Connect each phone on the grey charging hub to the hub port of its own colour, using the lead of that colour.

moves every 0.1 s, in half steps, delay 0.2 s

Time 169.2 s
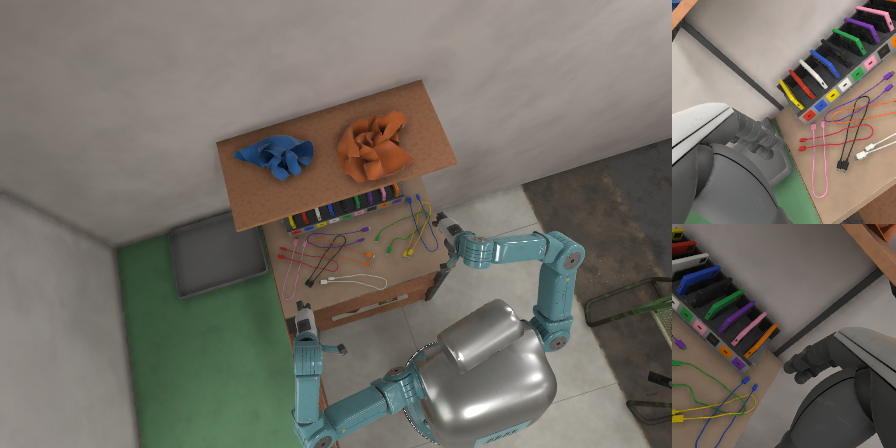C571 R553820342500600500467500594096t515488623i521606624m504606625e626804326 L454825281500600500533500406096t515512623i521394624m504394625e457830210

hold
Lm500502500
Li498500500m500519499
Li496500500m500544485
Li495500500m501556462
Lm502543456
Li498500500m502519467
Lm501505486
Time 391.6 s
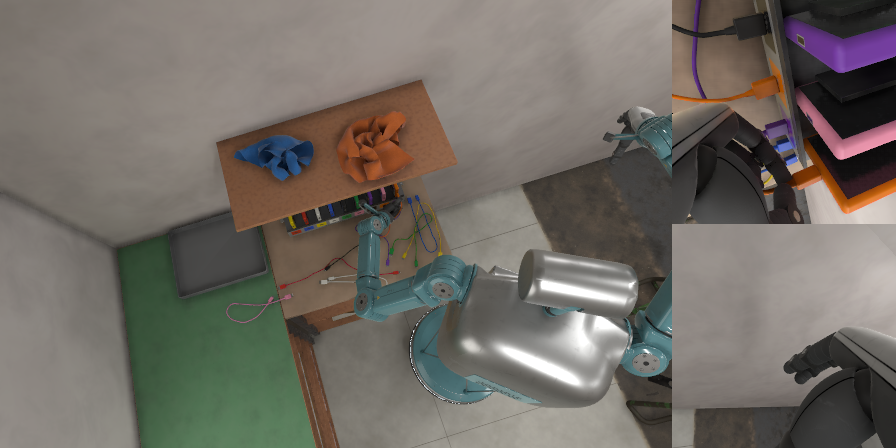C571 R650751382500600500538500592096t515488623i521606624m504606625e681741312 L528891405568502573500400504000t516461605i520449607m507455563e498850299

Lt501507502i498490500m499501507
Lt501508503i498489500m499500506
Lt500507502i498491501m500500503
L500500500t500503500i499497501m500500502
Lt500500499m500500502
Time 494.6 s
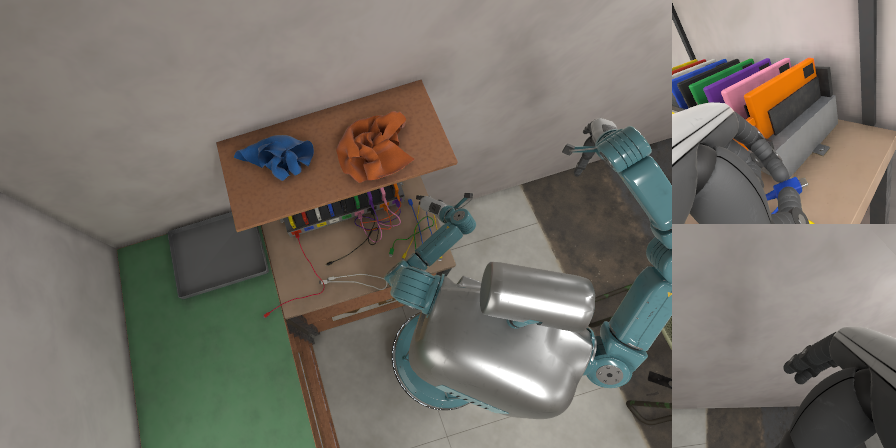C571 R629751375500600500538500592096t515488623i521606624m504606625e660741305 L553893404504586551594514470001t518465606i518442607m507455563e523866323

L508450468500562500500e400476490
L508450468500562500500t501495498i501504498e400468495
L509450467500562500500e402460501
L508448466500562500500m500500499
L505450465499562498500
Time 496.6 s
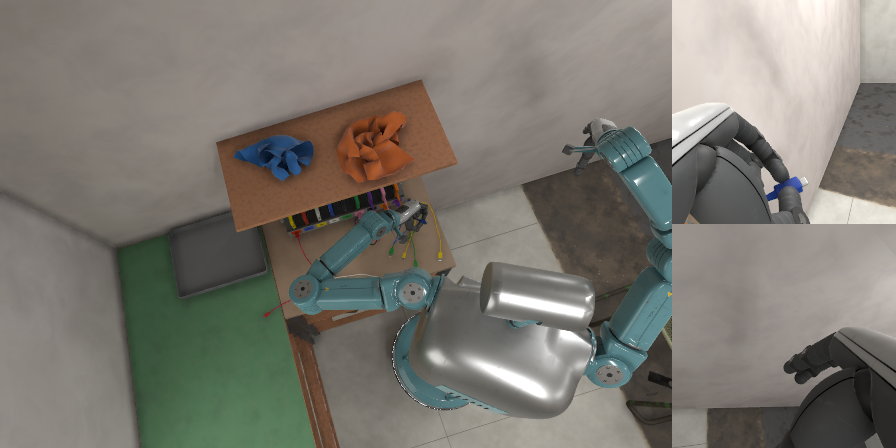C571 R629751375500600500538500592096t515488623i521606624m504606625e660741305 L539846365553583485453514413001t518465606i518442608m507455563e453813301

L428444440492494488500e564582423
L434438441491488487500e555556442
L439432445491484487500
L441428451491480487500e525514466
L441426458493480486500e519514482
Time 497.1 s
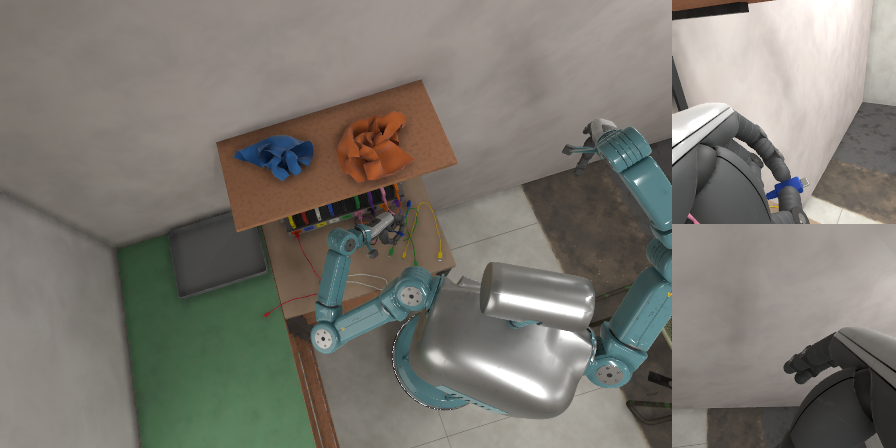C571 R629751375500600500538500592096t515488623i521606624m504606625e660741305 L520831350564576485461515409001t518465607i520443608m507455563e467832275

L446420466492482484500e503498493
L453412474491484482500e486482504
L463406484492488481500e474484529
L472400490494492480500e465476538
L477398494494492480500e463474549
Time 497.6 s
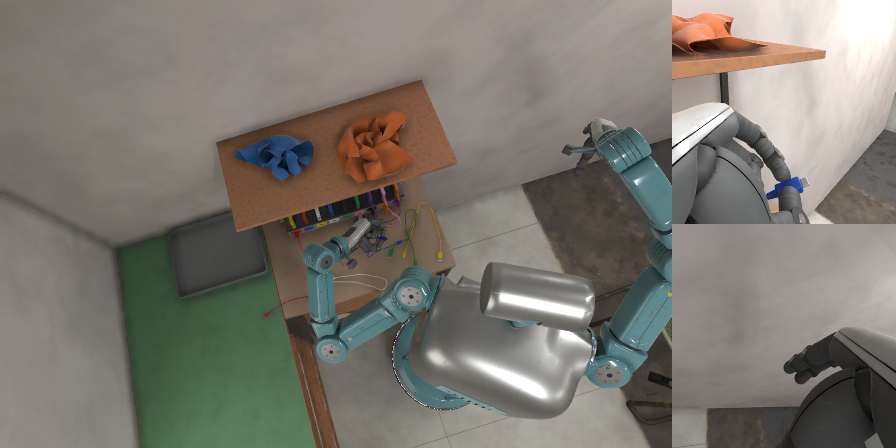C571 R629751375500600500538500592096t515488623i521606624m504606625e660741305 L507809341575566493479513403001t518465607i520443608m507455563e470832270

L478404496495492482500e465472548
L482422495497494485500e473478539
L489446498498496489500e481482529
L494472499498498494500e491492518
hold
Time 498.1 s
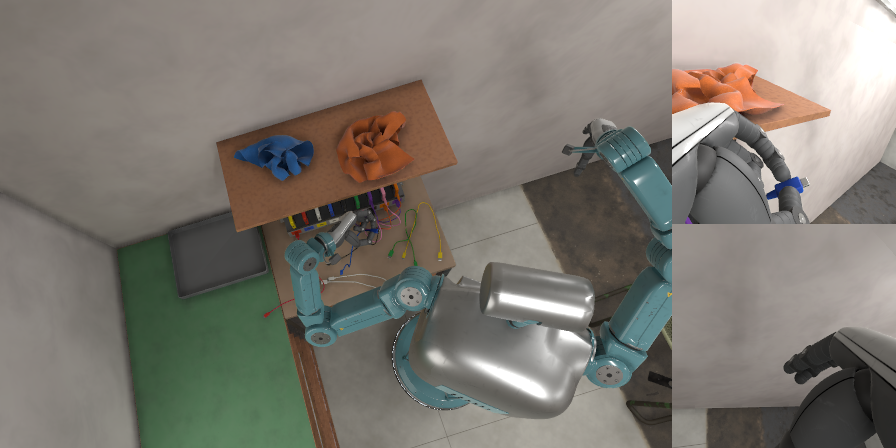C571 R629751375500600500538500592096t515488623i521606624m504606625e660741305 L501785339584554496487512402001t518465607i520443608m507455563e461826281

hold
Lt501494497i500506497
Lt501496498i499504498
hold
hold
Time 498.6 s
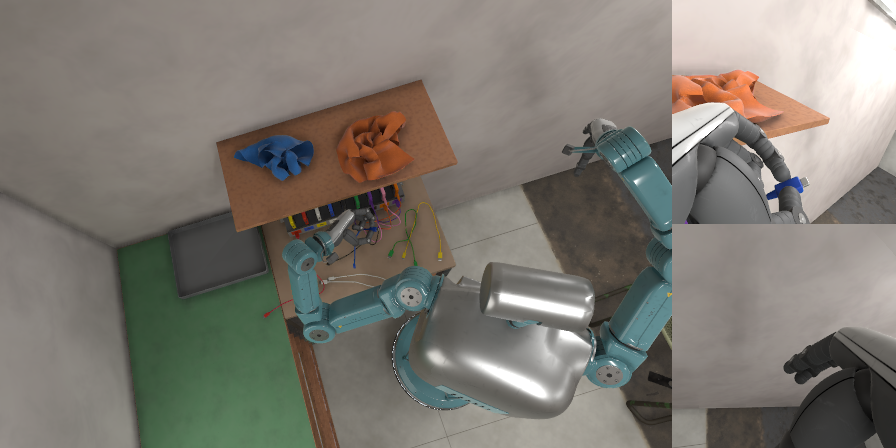C571 R629751375500600500538500592096t515488623i521606624m504606625e660741305 L501783339585552496488512401001t518465607i519443608m507455563e460825283

Li501503498m500500501
hold
hold
hold
hold
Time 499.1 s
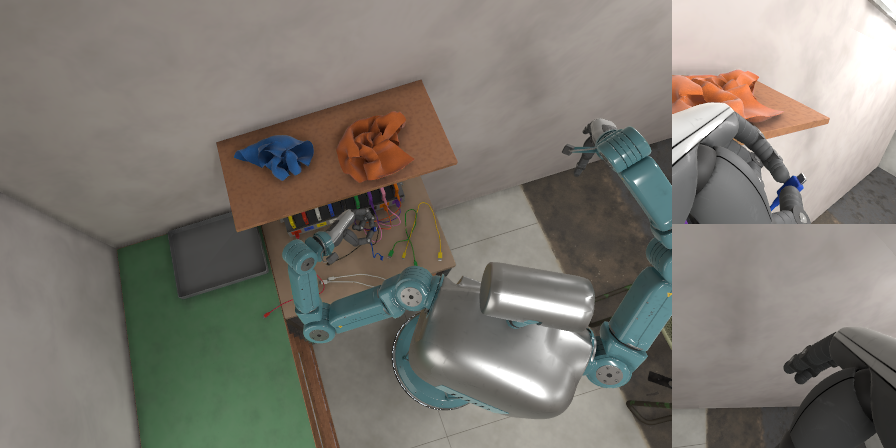C571 R629751375500600500538500592096t515488623i521606624m504606625e660741305 L501783339585552496488512401001t519465607i519443607m507455564e460825283

hold
hold
hold
L501500502
hold
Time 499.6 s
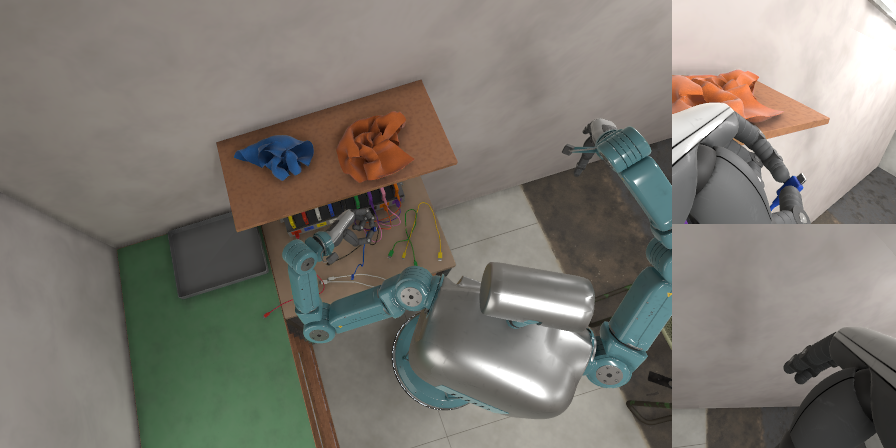C571 R629751375500600500538500592096t515488623i521606624m504606625e660741305 L501783339585552496488512401001t519465607i519443607m507455564e460825283

hold
hold
hold
hold
hold
